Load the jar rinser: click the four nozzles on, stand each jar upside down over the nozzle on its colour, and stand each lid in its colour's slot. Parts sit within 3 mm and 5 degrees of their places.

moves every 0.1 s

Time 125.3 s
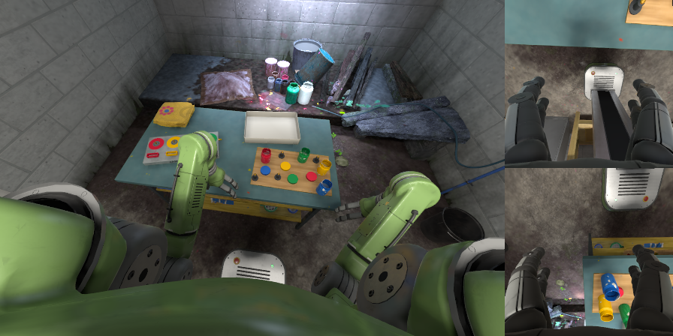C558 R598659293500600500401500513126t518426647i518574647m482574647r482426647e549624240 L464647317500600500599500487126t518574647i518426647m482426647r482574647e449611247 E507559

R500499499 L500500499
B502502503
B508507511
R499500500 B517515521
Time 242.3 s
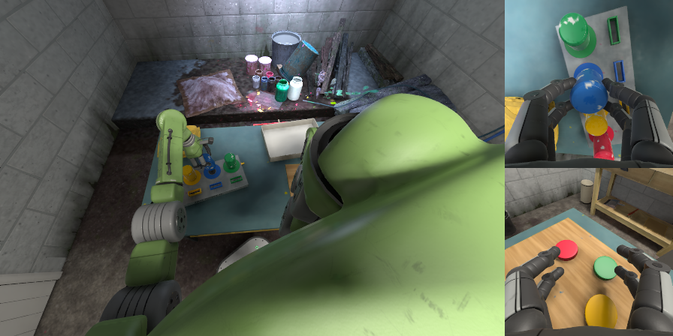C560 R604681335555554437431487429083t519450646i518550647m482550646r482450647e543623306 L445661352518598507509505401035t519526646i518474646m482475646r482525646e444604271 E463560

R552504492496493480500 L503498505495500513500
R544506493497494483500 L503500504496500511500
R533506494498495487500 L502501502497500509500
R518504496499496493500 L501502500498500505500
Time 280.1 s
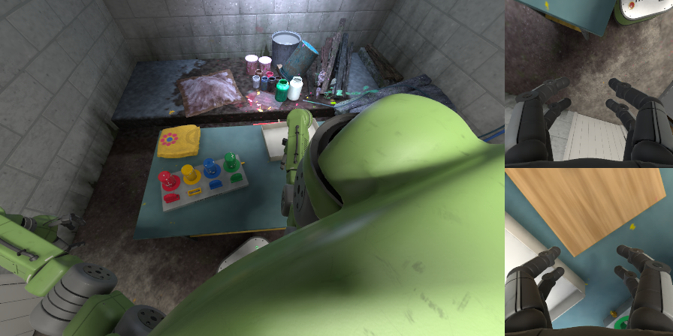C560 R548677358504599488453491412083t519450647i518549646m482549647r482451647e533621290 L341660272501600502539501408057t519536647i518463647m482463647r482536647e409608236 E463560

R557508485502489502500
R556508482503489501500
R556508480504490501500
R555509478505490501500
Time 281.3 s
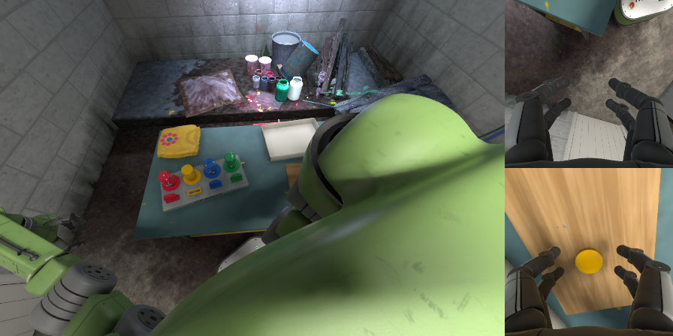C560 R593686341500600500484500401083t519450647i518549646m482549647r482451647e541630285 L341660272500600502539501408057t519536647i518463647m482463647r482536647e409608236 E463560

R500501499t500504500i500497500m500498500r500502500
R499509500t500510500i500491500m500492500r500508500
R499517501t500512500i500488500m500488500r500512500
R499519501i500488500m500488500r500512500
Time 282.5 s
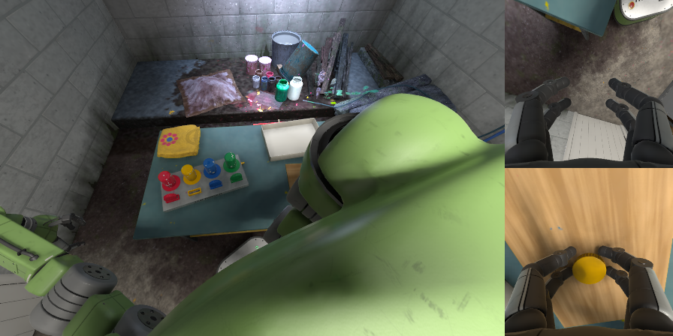C560 R593693342500600500483500401037t519472646i518525646m482533647r482467647e541632285 L341660272500600502539501408057t519536647i518463647m482463647r482536647e409608236 E463560

Rm500495500r500505500
hold
R498498501m500494500r500506500
R489492507500498499500r500507499
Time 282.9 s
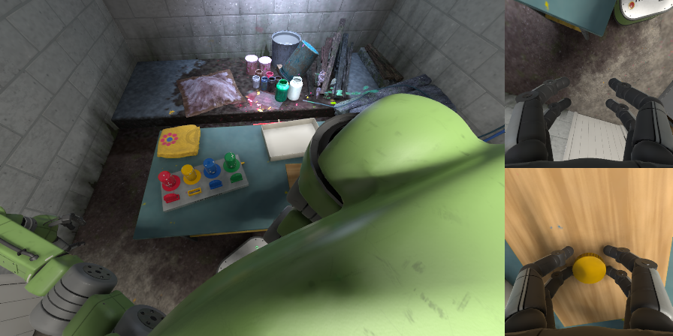C560 R592693342500600500483500401043t519470647i518529646m482533647r482467647e541632285 L341660272500600502539501408057t519536647i518463647m482463647r482536647e409608236 E463560

R478486515499495497500m500493499
R466483523498492495500m500492499r500508499
R458484528497490494500m500492498r500508499
R454485530497489493500m500491498r500509499
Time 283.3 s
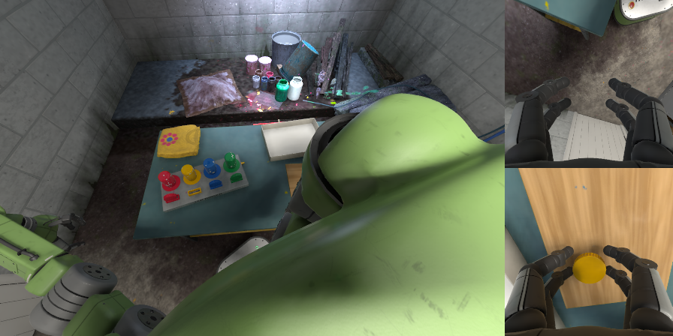C560 R578686352509600497495498400043t519470647i518530646m482533647r482467647e537631286 L341660272500600502539501408057t519536647i518463647m482463647r482536647e409608236 E463560

R453485529498488493500
R452485527499488494500m500491498r500510498e492498510
R451484525499488494500m500490498r500511498e491498511
R450484522500488494500e490497510
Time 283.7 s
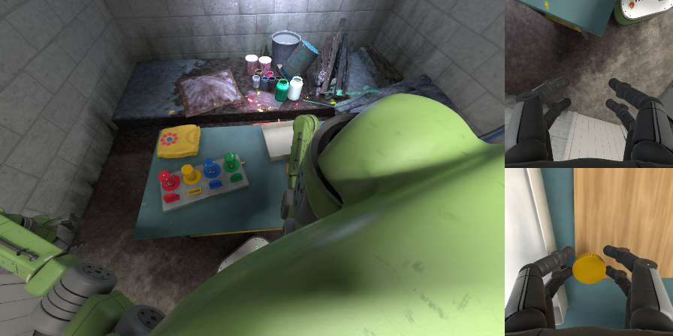C560 R558680363520598497512495401043t519470647i518530646m482533647r482467647e534630289 L341659272500600502539501408057t519536647i518463647m482463647r482536647e409608236 E463560

R449484519501488493500m500489497r500512497e489495508
R448484515502488493500e488496506
R447483511503487493500m500488497r500513497e487498504
R446483508504487493500
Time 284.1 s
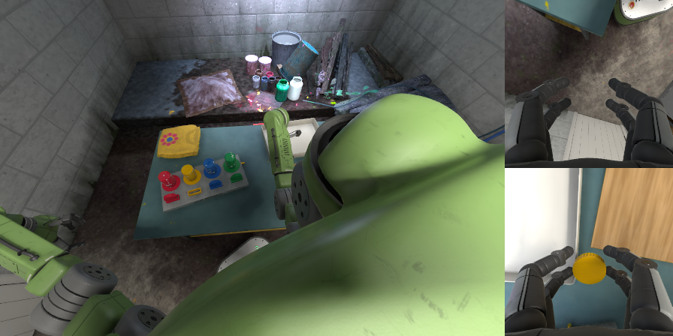C560 R536673370530595505529496404043t519470647i518530646m482533646r482468647e529628291 L341660272500600502539501408057t519536647i518463647m482463647r482536647e409608236 E463560

R446483506505486493500m500487498r500513497
R446484503505486493500r500514497
R446484500505486493500m500486498
R446484497506485493500r500514497
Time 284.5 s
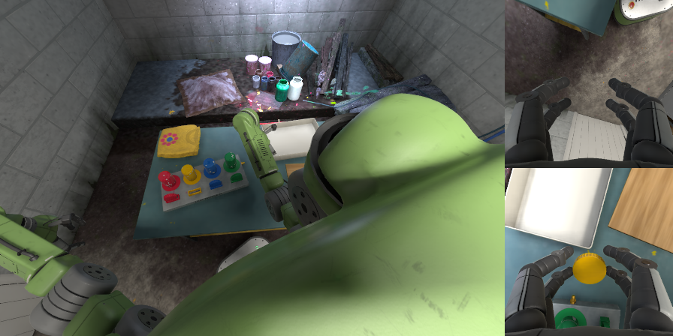C560 R514667371538590519547498412043t519470647i518530646m482533647r482468647e523628292 L341660272500600502539501408057t519536647i518463647m482463647r482536647e409608236 E463560

R447484493508484493500m500485497r500515497
R450485488509484494500
R455487484509484495500m500484497
R458488481509484496500
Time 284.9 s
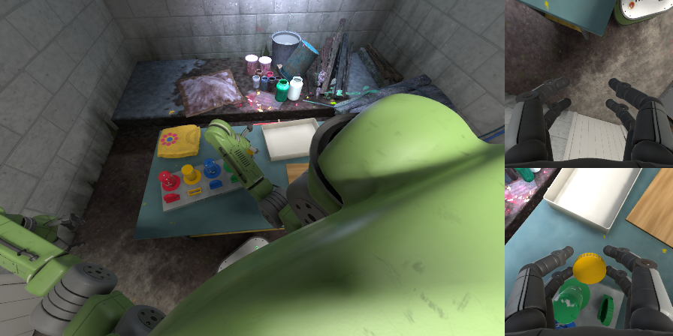C560 R493660367540583539566504425043t519470647i518530646m482533647r482468647e519628288 L342660272501600502539501408057t519536647i518463647m482463647r482536647e409608236 E463560

R461490479510483496500m500483496r500516496
R463491478510483496500
R465493478510484496500m500482496r500517496
R466498478510484497500
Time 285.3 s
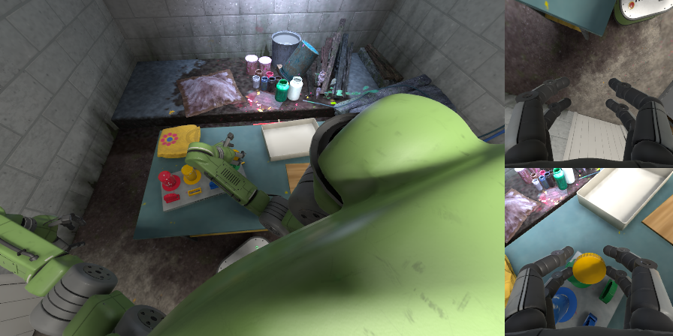C560 R477657359533573559582508444043t519470647i518530646m482533647r482468647e519630282 L341660272501600502539501408057t519536647i518463647m482463647r482536647e409608236 E463560

R467502478510483497500r500518496
R468505478511483497500m500481496
R469506477511483497500
R469507477511484497500m500480495r500519496
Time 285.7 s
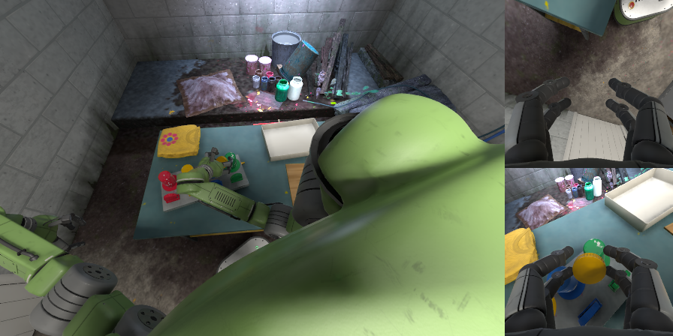C560 R465658351522563575593511464043t519470647i518530646m482532647r482468647e522633277 L341660272501600502539501408057t519536647i518463647m482463647r482536647e409608236 E463560

R469508478510484497500
R470510478510483497500
R471511478511483498500m500479495r500520495
R472512478511483498500
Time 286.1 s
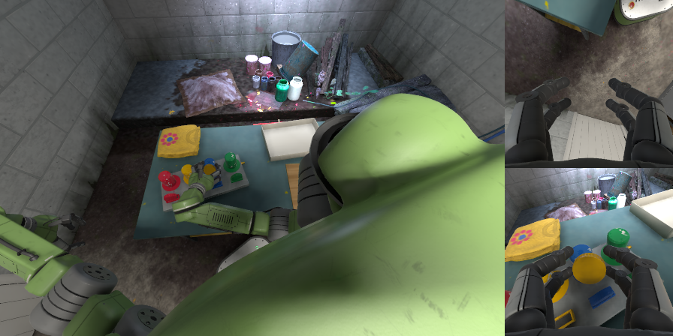C560 R451662342505550587599510488043t519470647i518530646m482532647r482468647e524635275 L341660272501600502539501408057t519536647i518463647m482463647r482536647e409608236 E463560

R473513479511483498500r500521495
R474514479510483497500m500479495
R474516479510483497500m500478495
R474517479511483497500m500478494r500522494
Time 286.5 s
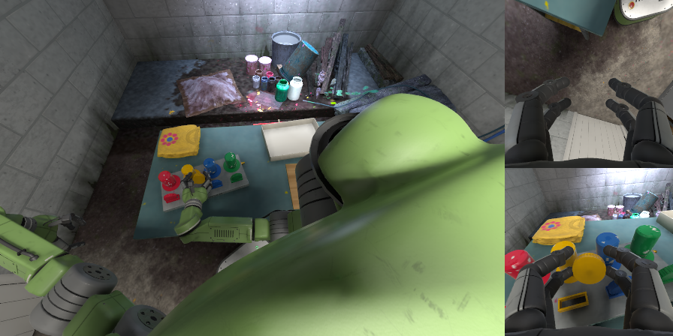C560 R437668333483535592599505516043t519470647i518530646m482532647r482468647e524637274 L341660272501600502539501408057t519536647i518463647m482463647r482536647e409608236 E463560

R477517480510484498500
R482517483508487498500m500477494r500523494
R488515488505490499500
R494508494
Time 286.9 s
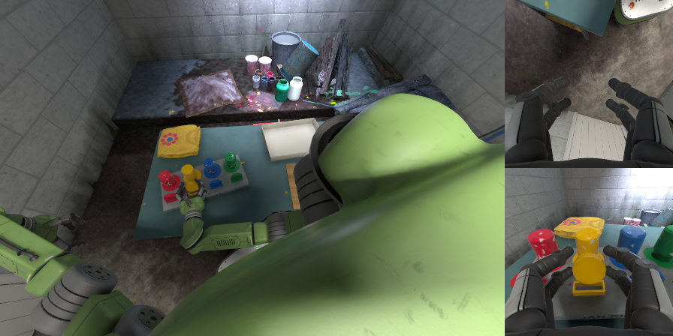C560 R429674326469526591595500533043t519470647i518530646m482532647r482468647e524639273 L341660272501600502539501408057t519536647i518463647m482463647r482536647e409608236 E463560

R500502499501498500500r500524494
R502500500m500476494
Rm500476493
Rr500525493
Rm500475493
R501501500
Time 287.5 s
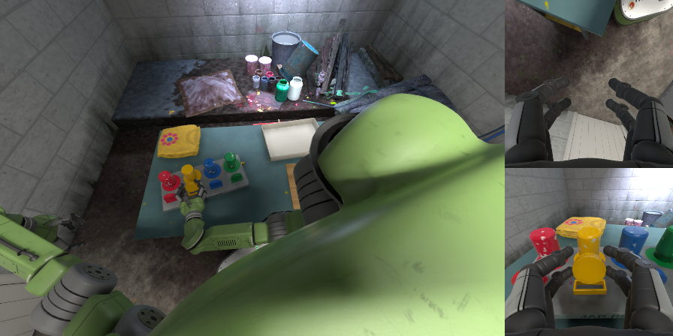C560 R429675326468525591594499533043t519470647i518530646m482532647r482468647e524639273 L341660272501600502539501408057t519536647i518463647m482463647r482536647e409608236 E463560

R502503500r500526493
R502505499
R502505499m500474493
R501505499r500527492
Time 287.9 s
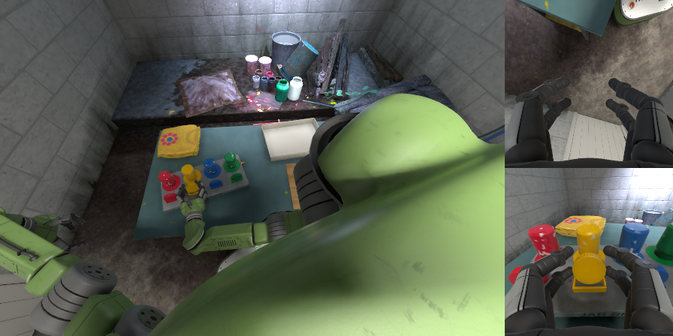C560 R429677326468525591594499533043t519470647i518530646m482532647r482468647e524639273 L341660272501600502539501408057t519536647i518463647m482463647r482536647e409608236 E463560

R501504500m500474492
R500502502
R501502502502500501500m500473492r500528492
R502503500505500502500
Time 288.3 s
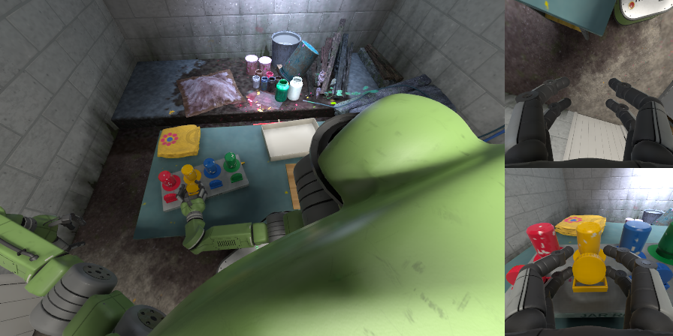C560 R429678327468524592594500533043t519470647i518530646m482532647r482468647e523639273 L341660272501600502539501408057t519536647i518463647m482463647r482536647e409608236 E463560

R503505497508500503500
R503504495510500504500m500472492
R503505495509500503500r500529491
R502505497508500503500
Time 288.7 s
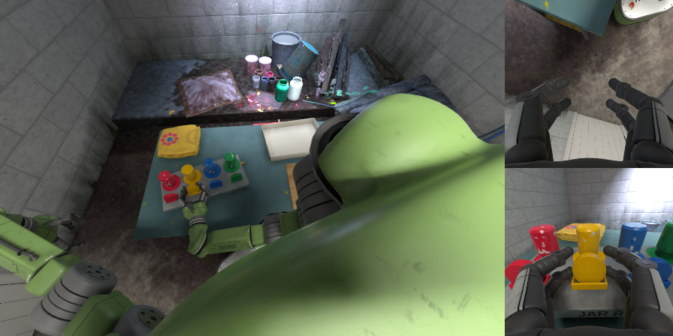C560 R430680325467511594594500533043t519470647i518530646m482532647r482468647e520640273 L341660272501600502539501408057t519536647i518463647m482463647r482536647e409608236 E463560

R502505498507500503500m500472491
R502506497506500502500m500471491r500530491
R502505497506500502500
R502504498505500502500
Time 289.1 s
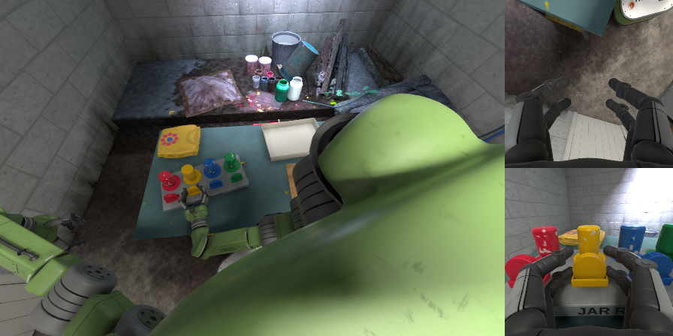C560 R430681324467501594594500533043t519470647i518530646m482532647r482468647e517641272 L341660272501600502539501408057t519536647i518463647m482463647r482536647e409608236 E463560

hold
R501499501499500499500m500470490r500530490
R501499501497500499500
Rr500531490
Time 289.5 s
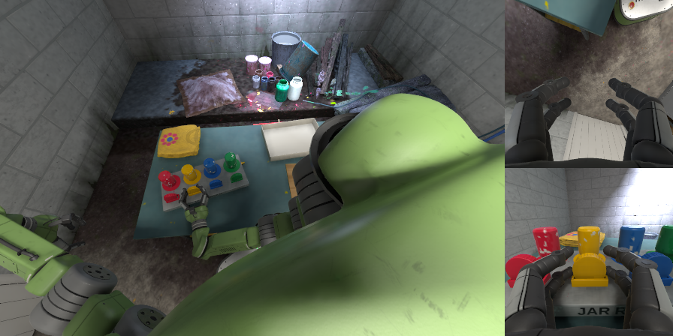C560 R430681324467500594594499533043t519470647i518530646m482532647r482468647e516641272 L341660272501600502539501408057t519536647i518463647m482463647r482536647e409608236 E463560

Rm500469490
hold
hold
R501502500t500496500i500504500m500472491r500528491
R502503500t500491500i500510500m500478493r500522493
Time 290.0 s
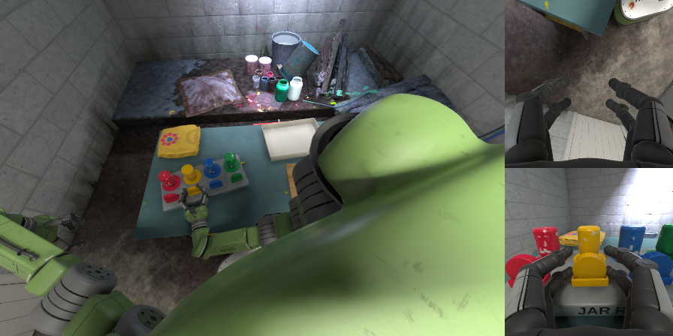C560 R430681324467501594594500533048t519468647i518532646m482532647r482468647e516641272 L341660272501600502539501408057t519536647i518463647m482463647r482536647e409608236 E463560

Rt500486500i500515500m500485495r500515495
R502502500500500500500t500484500i500516500m500492498r500508498
Rm500495499r500505499
Ri500506500m500498499r500502499
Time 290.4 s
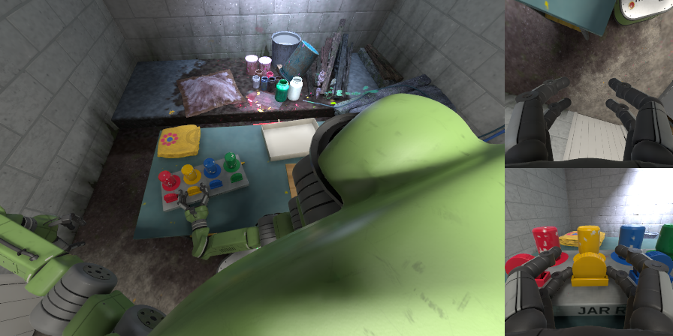C560 R430682324467500594594500533081t519451647i518548647m482533646r482467646e516641272 L341660272501600502539501408057t519536647i518463647m482463647r482536647e409608236 E463560

Rm500501500r500499500
Rm500504500r500496500
Ri500501500m500507501r500493500
Rm500510501r500490500
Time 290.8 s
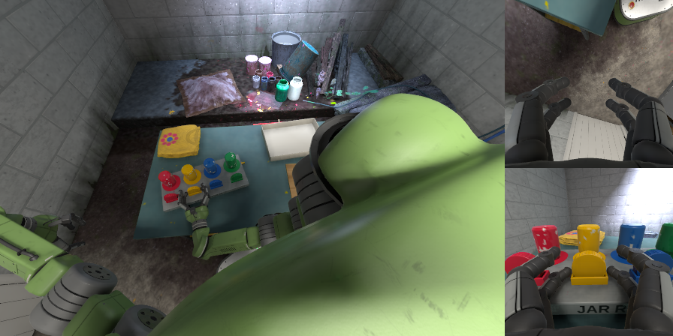C560 R430682324467501594594499533083t519450647i518549647m482538647r482462646e516641272 L341660272501600502539501408057t519536647i518463647m482463647r482536647e409608236 E463560

Rm500512500r500488500
Rm500509500r500491500
Rm500506500r500494500
Rm500503500
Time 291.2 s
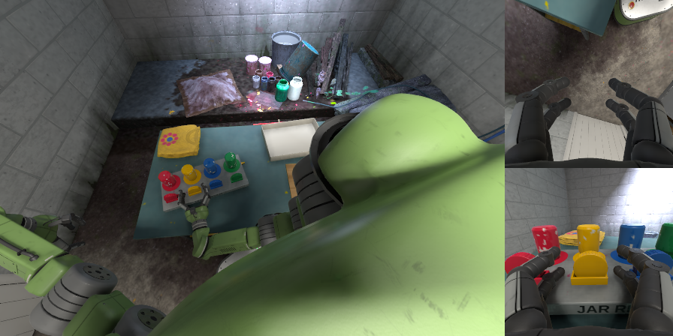C560 R430682324467501594594500533083t519450647i518550647m482549647r482451646e516641272 L341660272501600502539501408057t519536647i518463647m482463647r482536647e409608236 E463560

hold
R505498494
R512495484
R523487482
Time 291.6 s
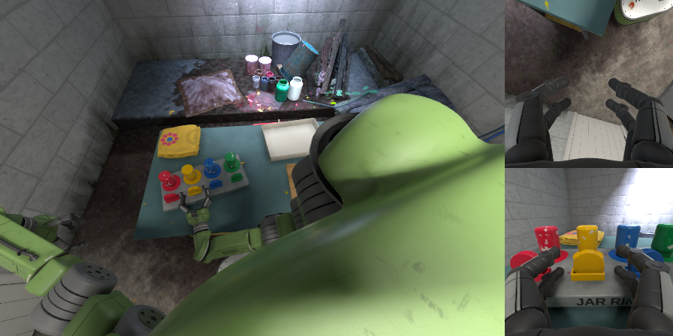C560 R433681320467501594594500533083t519450647i518550647m482549647r482450646e519641272 L342660272501600502539501408057t519536647i518463647m482463647r482536647e410608236 E463560

R533477492
R540469503
R541466508
R540466510
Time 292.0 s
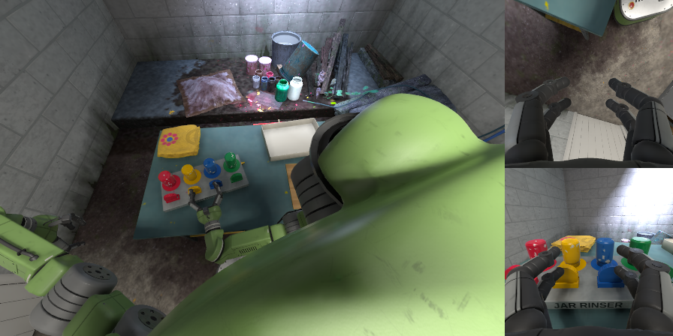C560 R448669321466502594594500534083t519450647i518550647m482549647r482450646e537640275 L341660272501600502539501408057t519536647i518463647m482463647r482536647e409608236 E463560

R538468510
R533471509
R527477508
R518485505
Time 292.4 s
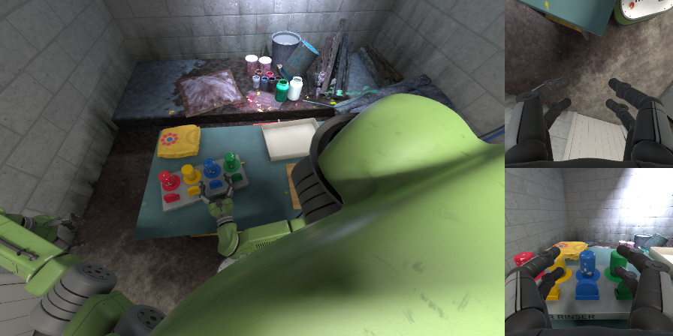C560 R459659324466502594594500534083t519450647i518550647m482549647r482450646e553635278 L341660272501600502539501408057t519536647i518463647m482463647r482536647e409608236 E463560

R509492502
hold
R501500500
hold
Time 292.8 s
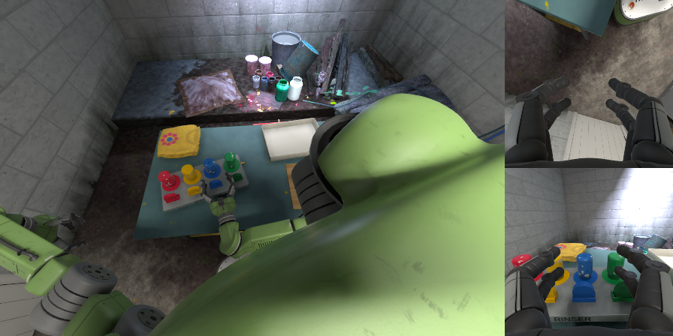C560 R461657325467501594594500533083t519450647i518550647m482549647r482450646e555634278 L341660272501600502539501408057t519536647i518463647m482463647r482536647e409608236 E463560

hold
hold
hold
hold
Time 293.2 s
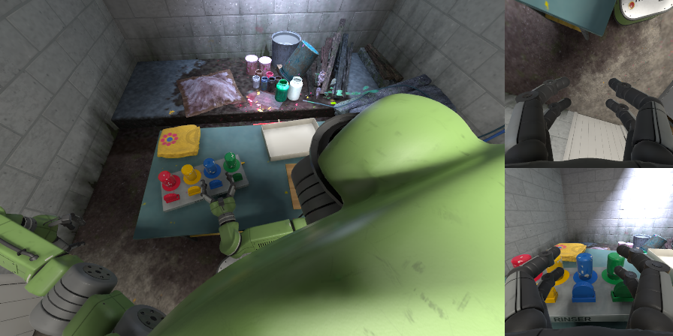C560 R462657325467501594594500533083t519450647i518550647m482549647r482450646e555634278 L341660272501600502539501408057t519536647i518463647m482463647r482536647e409608236 E463560

hold
hold
hold
hold
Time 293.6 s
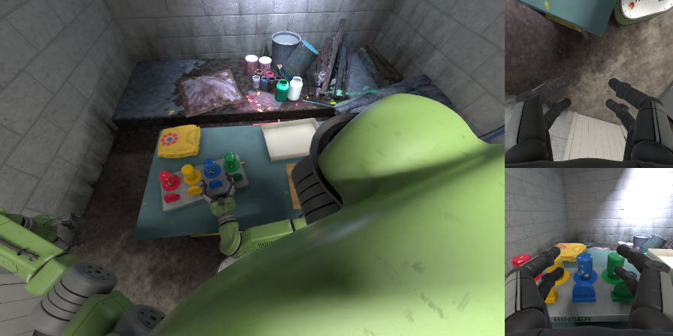C560 R462657325467501594594500533083t519450647i518550647m482549647r482450646e555634278 L341660272501600502539501408057t519536647i518463647m482463647r482536647e409608236 E463560

done
